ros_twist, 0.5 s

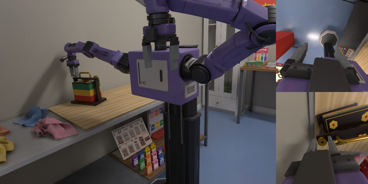R 111 -850 233, 0 0 -100, -25 97 0, 39. L 350 240 409, 0 0 -100, 0 -100 0, 94. Base. Camera 846 646 510, -66 -70 -28, -71 70 -8

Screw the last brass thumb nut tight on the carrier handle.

right_twist: {linear: {x: 0.000, y: 0.000, z: -0.002}, angular: {x: 0.00, y: 0.00, z: 1.95}}
right_gripper: {position: 0.039}
left_twist: {linear: {x: 0.000, y: 0.000, z: 0.000}, angular: {x: 0.00, y: 0.00, z: 0.00}}
left_gripper: {position: 0.094}
cmd_vel: {linear: {x: 0.000, y: 0.000}, angular: {z: 0.000}}
